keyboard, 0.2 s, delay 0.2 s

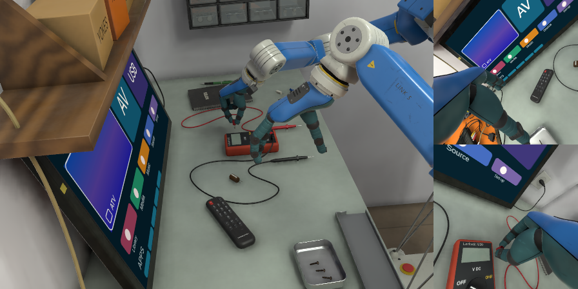R -3 609 1083, -1 100 0, -83 -1 56, 0, tips 15 36 124, 16 56 125, 6 44 63. L 95 444 658, 0 100 0, 100 0 3, 96, tips 15 12 123, 21 -106 124, 4 -106 125. Base. Camera 689, -5 54 84, 100 9 0

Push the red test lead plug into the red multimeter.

R> d29 f1 s2 q8
